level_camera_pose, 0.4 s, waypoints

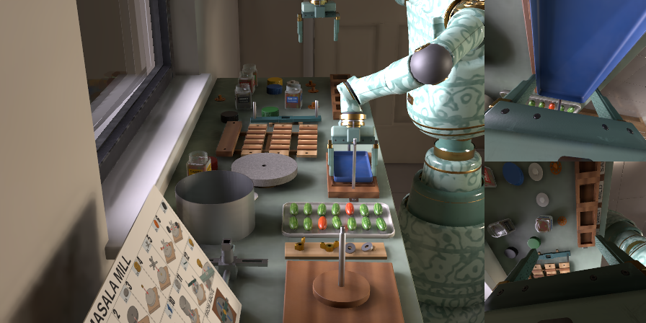R 241 524 2242, 0 100 -1, 100 0 3, 110. L 265 733 1591, -4 92 -40, 100 0 -9, 100. Base. Camera 774, -2 40 92, 100 4 0
R560631810500600499600500503110 L566683648496592460600500491100 B500500500

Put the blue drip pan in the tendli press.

L566684648497592460600499491110
